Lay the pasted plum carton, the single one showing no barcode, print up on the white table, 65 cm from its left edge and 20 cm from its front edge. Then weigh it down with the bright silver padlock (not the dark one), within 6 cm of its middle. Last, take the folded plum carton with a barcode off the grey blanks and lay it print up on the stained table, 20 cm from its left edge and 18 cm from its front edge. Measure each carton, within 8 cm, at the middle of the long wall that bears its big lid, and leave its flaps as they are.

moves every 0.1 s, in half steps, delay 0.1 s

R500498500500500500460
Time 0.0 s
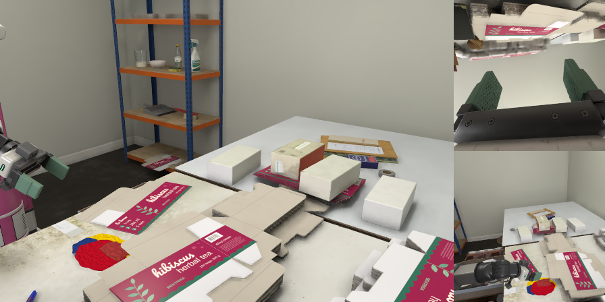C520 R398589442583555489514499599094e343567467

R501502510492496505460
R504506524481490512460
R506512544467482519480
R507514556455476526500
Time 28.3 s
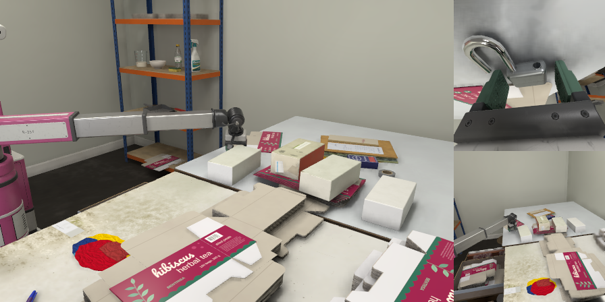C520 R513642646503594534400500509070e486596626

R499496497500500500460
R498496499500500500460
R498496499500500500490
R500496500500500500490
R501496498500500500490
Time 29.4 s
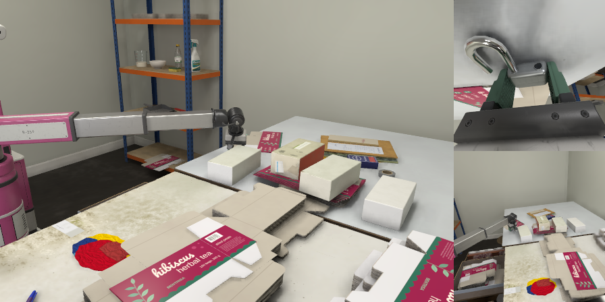C520 R513641647503594534400500509050e486594626

R516450512
R534448528
R556460546
R574476563
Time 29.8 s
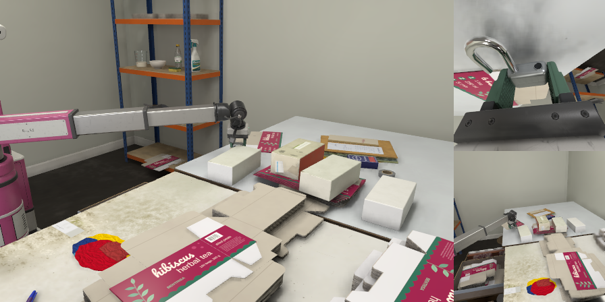C520 R517633651503594534400500509050e493587631

R585486572
R588490574
R591492578
R589492576
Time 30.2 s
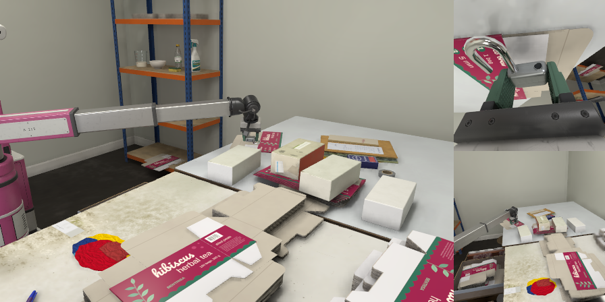C520 R535631665503594533400500509050e511585645

R587492573
R576492564
R561492554
R540492534
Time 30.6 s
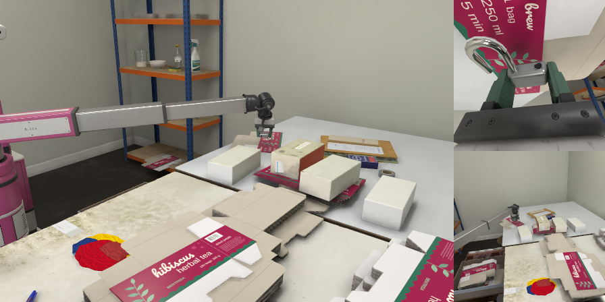C520 R551631680503594533400500509050e527584658

R519494514
hold
hold
hold
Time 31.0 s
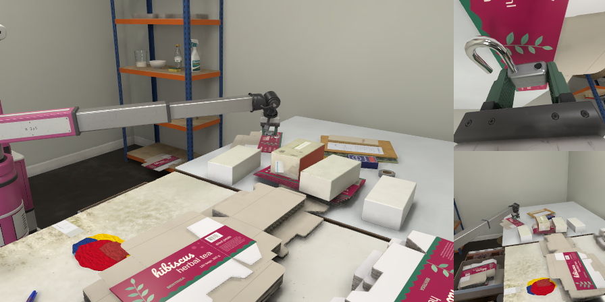C520 R555631683503594534400500509050e529584660

hold
R499494497
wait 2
R499508497
R499524497
R499538497
R499538497
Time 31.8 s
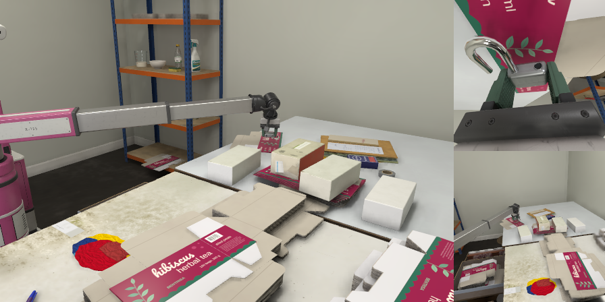C520 R555635683503594534400500509050e530589660

R499528497
R499518497
hold
hold
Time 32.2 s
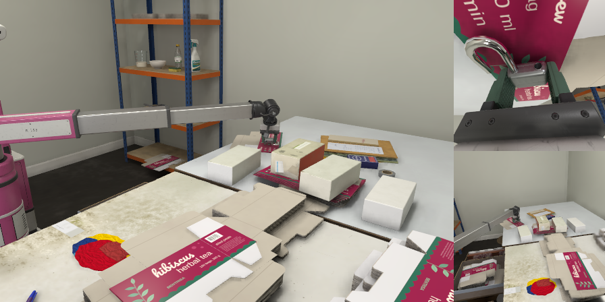C520 R555641683503594534400500509050e529594660

R498494499
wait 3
R501496498500500500518
hold
hold
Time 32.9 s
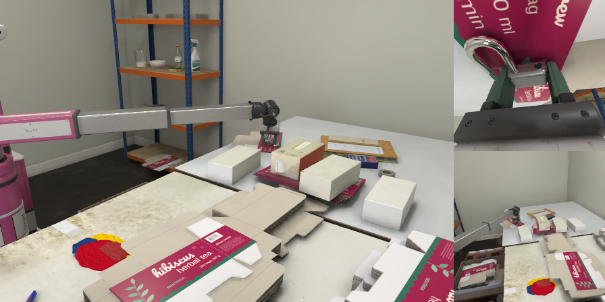C520 R555641683503594534400500509054e530594660

hold
hold
R498494499
R498488496
R497470493
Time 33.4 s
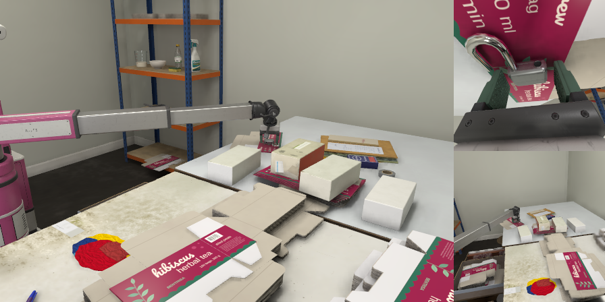C520 R555640683503594534400500509068e529593660

R496452488
R491436476498496496500
R487432461491492492500
R475438438485486486500
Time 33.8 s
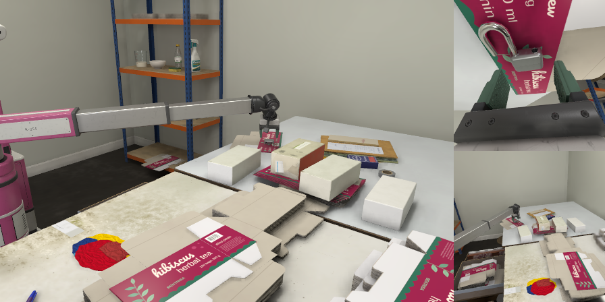C520 R554630678504595531400503506068e527583657

R466448418478482482500
R458454401473478479500
R456458397470476477500
R456462393470474477500
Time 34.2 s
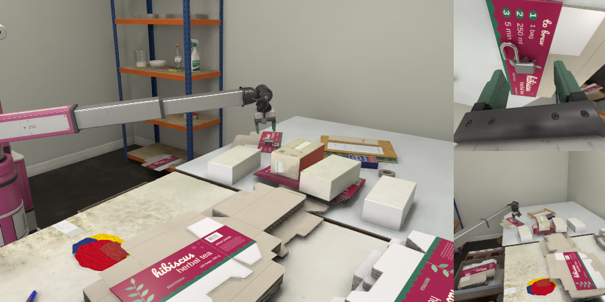C520 R546620660515598516402516490068e515574647

R456460393470474477500
R456460393470474477500
R455460394468474476500
R455460394468474476500
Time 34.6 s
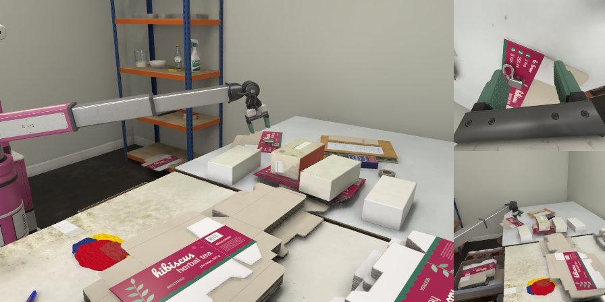C520 R536612636532595498411529464068e498568634

R456460393470474477500
R455464394468474480500
R453470393466476483500
R453478391463476491500
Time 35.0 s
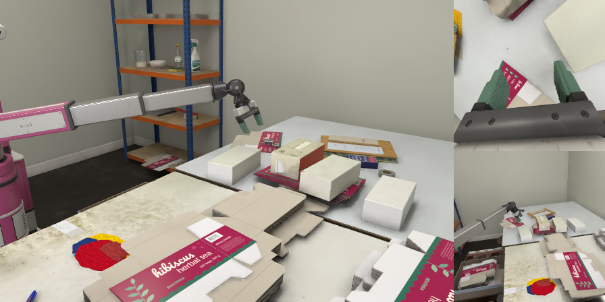C520 R527606614546587484424529442068e482565621

R451484389460478496500
R452490388458480500500
R449492388457480501500
R449492388456480503500
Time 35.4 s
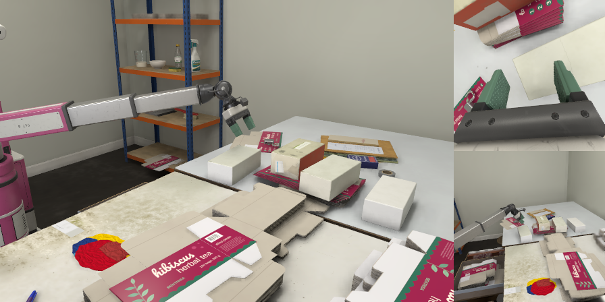C520 R517604592550580466434509425068e470567608

R449490388456480503500
R451490389457480501500
R449492388457480501500
R451492389456480503500
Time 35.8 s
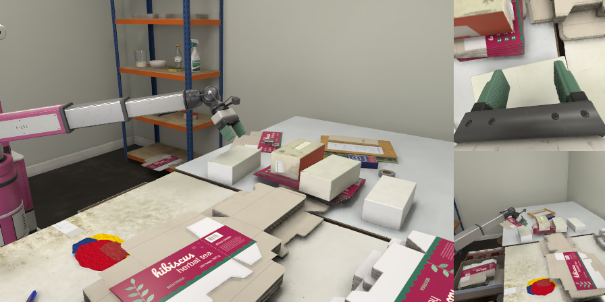C520 R509603572554570453444488418068e457571595

R451492389455480505500
R450496391455480508500
R448502390457482513500
R449512393457484520500
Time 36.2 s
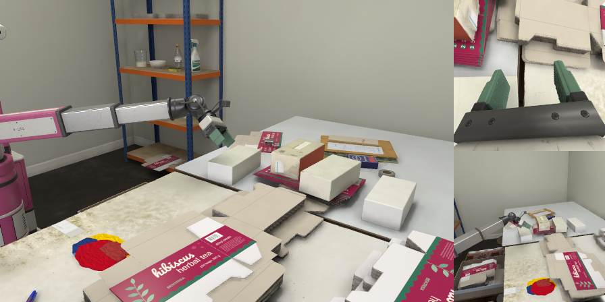C520 R499602550558556441458459419068e445577580

R450520394456486525500
R450524394457488527500
R450524394456488529500
R449524393456488529500
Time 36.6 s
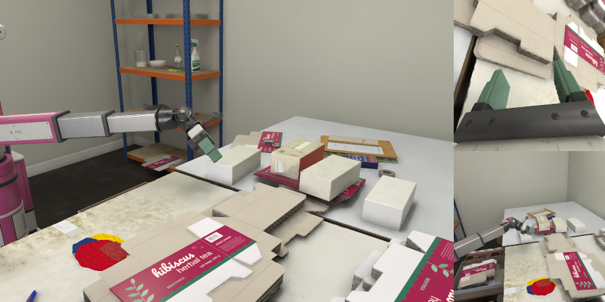C520 R489607529555547431476430433068e437585566

R449526396456488529500
R449526396456488529500
R449524396456488529500
R452524399456488529500
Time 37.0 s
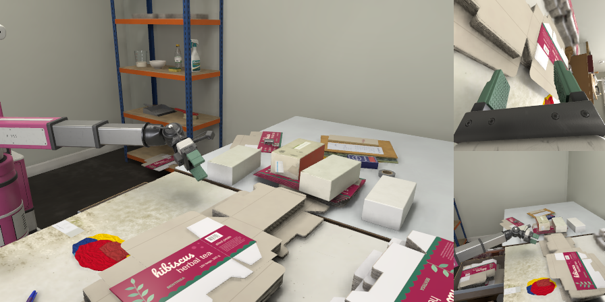C520 R477613505553534422501408461068e428595551

R456522404460490527500
R462520420466492521500
R470514439473494516500
R483506466485496509500
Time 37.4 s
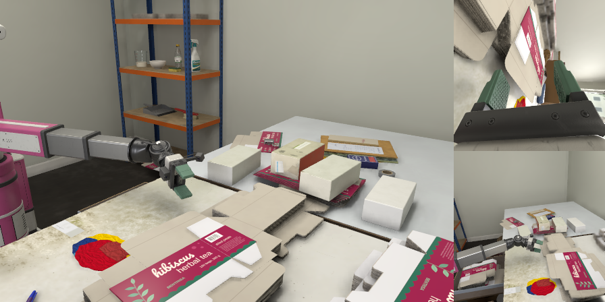C520 R471617491553524419516403481068e421604538

hold
hold
hold
hold
hold
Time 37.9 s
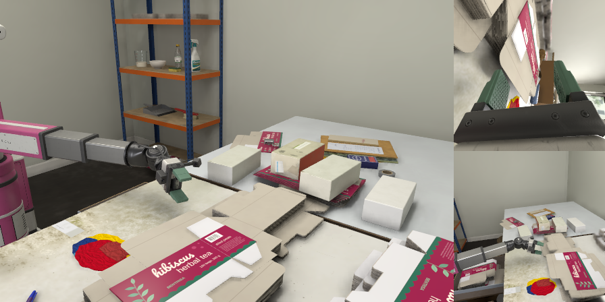C520 R470617490554523419517403484068e420605537

R500500500
hold
hold
R500498500
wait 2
R501520498500500500468
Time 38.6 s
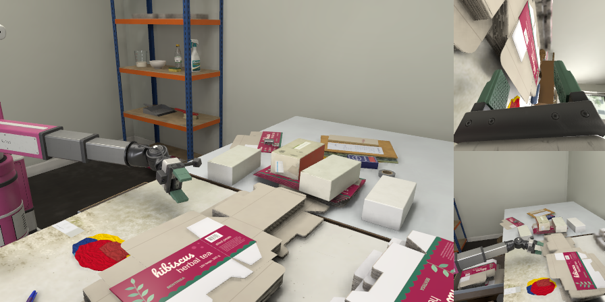C520 R470617490554523419517403483068e420605537

R502542497
R504560490
R508562484
R516550470
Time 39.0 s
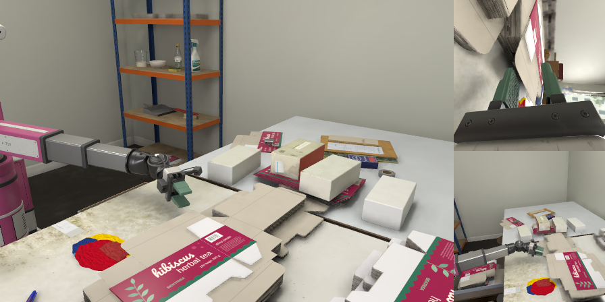C520 R471628488554523419517403484036e421614535

R526530458
R533514447
R535504447
R530498452
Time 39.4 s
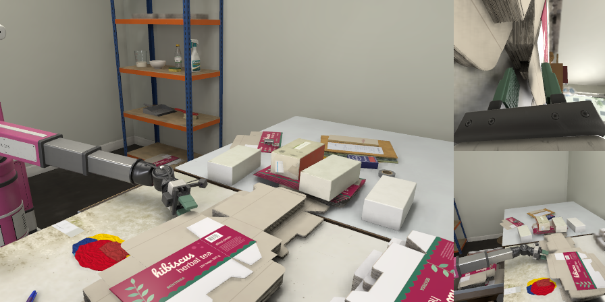C520 R477633479553523419517403484036e428618527

R522498464
R512498481
R504498493
hold
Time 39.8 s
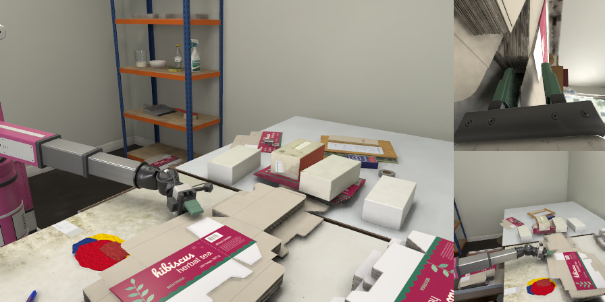C520 R480632474554523419517403483036e431618522

hold
hold
R499498497500500500494
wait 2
R500498500500500500494
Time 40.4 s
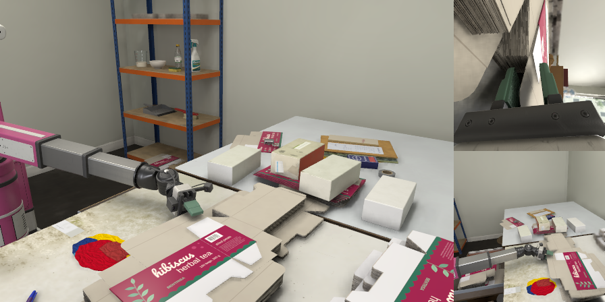C520 R480632474554523419517403484030e431618522

hold
R498498499500500500494
hold
R498498499502500501494
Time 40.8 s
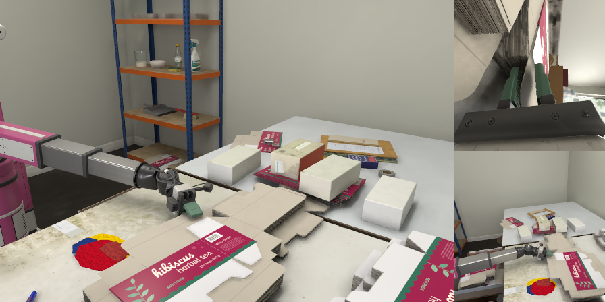C520 R480632474554523419517403484019e431618522

hold
R500498500500500500496
hold
R501498498500500500497
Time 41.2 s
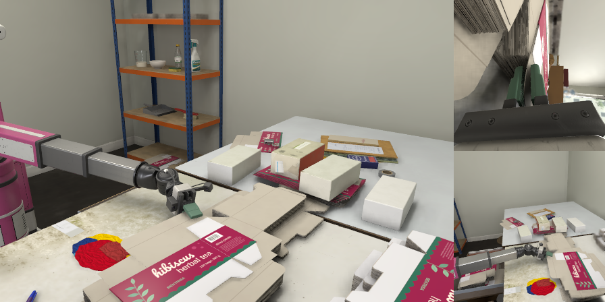C520 R480632474553523419517403483009e431618522

hold
R500500500500500500497
hold
hold
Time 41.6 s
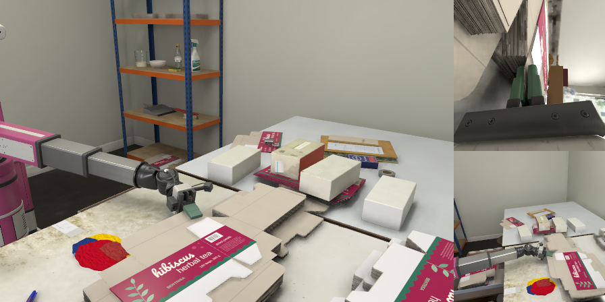C520 R480632474554523419516403484002e431618522

R498502499501500503504
R499500497
hold
R499498497500500500500
R498498499498500499500
